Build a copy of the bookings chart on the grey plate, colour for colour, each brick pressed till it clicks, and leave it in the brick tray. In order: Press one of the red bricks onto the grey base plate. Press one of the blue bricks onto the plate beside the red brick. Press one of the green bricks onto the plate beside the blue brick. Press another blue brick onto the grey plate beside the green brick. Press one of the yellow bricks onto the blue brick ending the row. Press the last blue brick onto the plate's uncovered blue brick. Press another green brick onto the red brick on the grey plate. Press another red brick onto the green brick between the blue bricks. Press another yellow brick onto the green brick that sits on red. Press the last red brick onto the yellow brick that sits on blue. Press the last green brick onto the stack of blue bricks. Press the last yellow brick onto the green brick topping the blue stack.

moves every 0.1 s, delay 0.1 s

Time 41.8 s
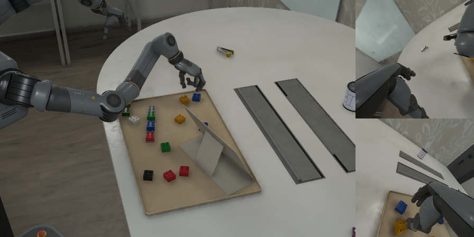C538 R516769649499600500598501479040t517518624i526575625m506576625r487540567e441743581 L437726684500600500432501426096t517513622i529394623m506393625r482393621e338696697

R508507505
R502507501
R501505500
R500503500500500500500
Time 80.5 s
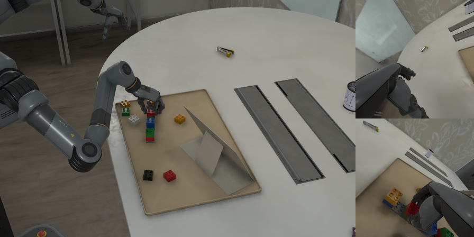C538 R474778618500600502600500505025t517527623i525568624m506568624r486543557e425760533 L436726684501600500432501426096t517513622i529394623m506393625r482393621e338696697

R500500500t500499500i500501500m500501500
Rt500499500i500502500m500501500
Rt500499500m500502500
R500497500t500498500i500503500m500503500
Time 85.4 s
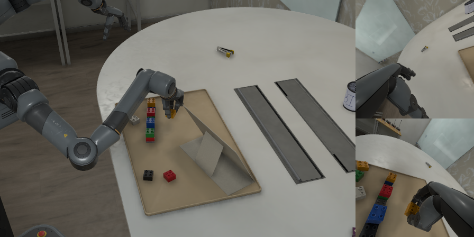C538 R493768603500600500533500594025t516526623i525568625m506568624r487540560e425750523 L437726684500600500432501426096t517513622i529394623m506393625r482393621e338696697

R471494470499482501500
R472498472499483501500
R476503477500486501500
R480507483500489501500t506536485r500501499
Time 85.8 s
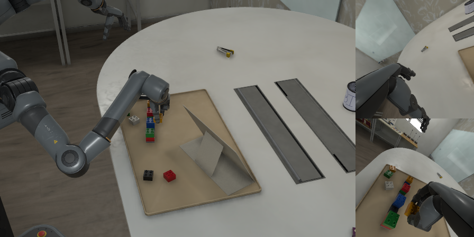C538 R481764591501600500508500600025t516526623i525568625m506568624r487541557e418752516 L437726684500600500432501426096t517513622i529394623m506393625r482393621e338696697

R488509490499493501500
R495510496499497501500
R498508499500499501500
R499505500
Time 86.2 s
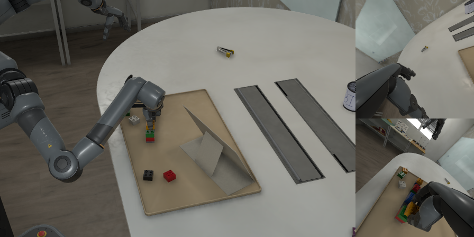C538 R476768586501600500496500600025t516526623i525568625m506568624r486542556e414754513 L437726684500600500432501426096t517513622i529394623m506393625r482393621e338696697

R500502500
hold
hold
R499504501499502501500
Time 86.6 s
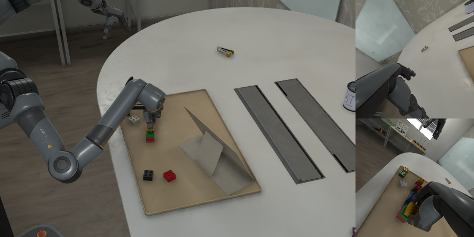C538 R476769585500600500496500600025t517526623i525568625m506568624r486542556e413754513 L437726684500600500432501426096t517513622i529394623m506393625r482393621e338696697

R499507503499503502500
R499507502
R500505501500501500500
R499503500
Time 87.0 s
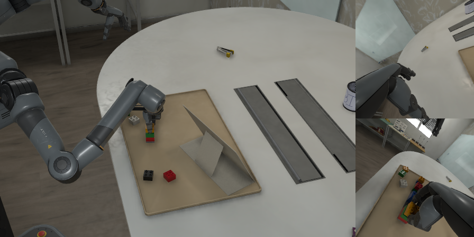C538 R475772586498600499499501600025t517526623i525568625m506568624r486542556e413755513 L437726684500600500432501426096t517513622i529394623m506393625r482393621e338696697

R499502500
hold
hold
R500502500
hold
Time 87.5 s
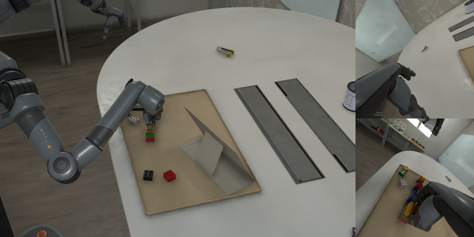C538 R475772586499600499499501600025t517526623i525568625m506568624r486542556e412755513 L437726684501600500432501426096t517513622i529394623m506393625r482393621e338696697

hold
R500504500
R500507500
R500509500
R500509500
R500508500
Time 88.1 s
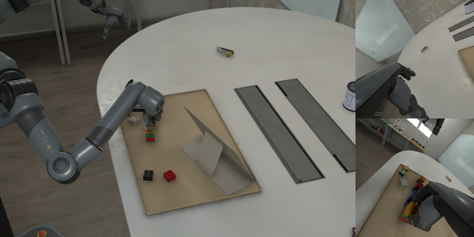C538 R475773586499600500499500600025t517526623i525567625m506568624r486542556e412756513 L437726684501600500432501426096t517513622i529394623m506393625r482393621e338696697

hold
hold
R500504500t503520494i499490497m500491497
R500501500t500501500i500500501m500499500
R500500500t500499500i500501500m500501500
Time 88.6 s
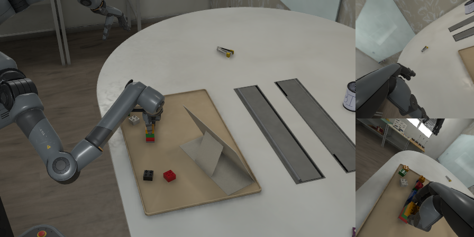C538 R475773586499600499499501600026t516525623i525568625m506568624r486542556e412756513 L437726684501600500432501426096t517513622i529394623m506393625r482393621e338696697

Rt500499500i500502500m500502500
R500500499t500499500i500502500m500502500
R500497499t500498500i500502500m500502500
R500489500t500491500i501508500m500509500r500499504
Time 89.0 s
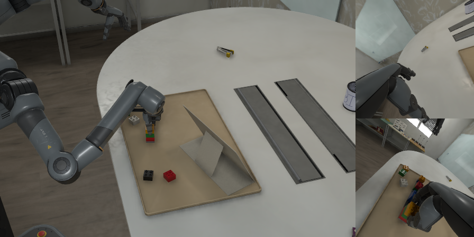C538 R475773586499600499499501600031t516523624i526570625m506571624r486542556e412756513 L437726684500600500432501426096t517513622i529394623m506393625r482393621e338696697

R501481498500501500500i501508499m500509500r500499505
R504479489500507500500t500494500m500506500r500500506
R507480479500513500500i500502500m500501500r500499506
R510485471500516500500r500499505
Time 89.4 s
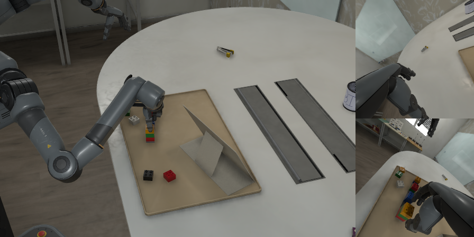C538 R477765583499600499506501600047t516515624i526578624m506579624r487542562e413754513 L437726684500600500432501426096t517513622i529394623m506393625r482393621e338696697

R511490467500518500500r500499504
R511494465500519499500e485500489
R511497464500519499500
R511500463499518500500
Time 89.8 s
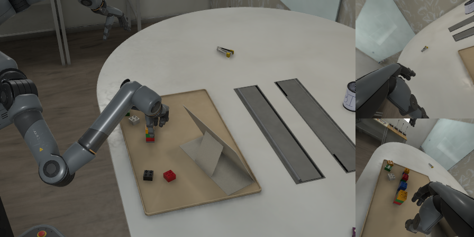C538 R482761568499600500533500594046t516515624i526578625m506578624r487540566e408754508 L437726684500600500432501426096t517513622i529394623m506393625r482393621e338696697

R512503462499518500500
R512506463500519499500
R513508465500519499500
R513510467499519500500
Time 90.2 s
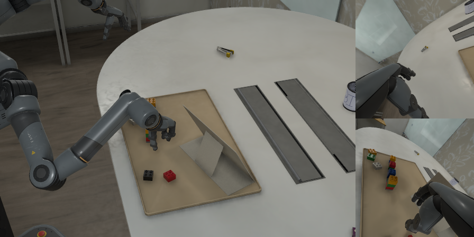C538 R487763552500600501559500581046t516515624i526578625m506578624r487540567e401755506 L437726684500600500432501426096t517513622i529394623m506393625r482393621e338696697

R513511468499518500500
R512512472499516500500
R510512478499513499500
R507512485500509499500
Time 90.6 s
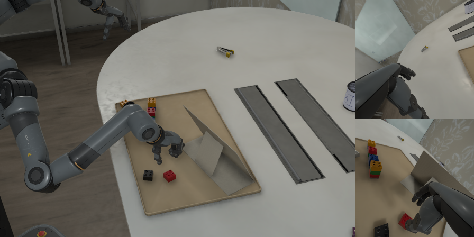C538 R493768539499600500577500563046t516515624i526578625m506578624r487540567e397757505 L437726684500600500432501426096t517513622i529394623m506393625r482393621e338696697

R504511492500505500500
R501509497
R500506500
hold
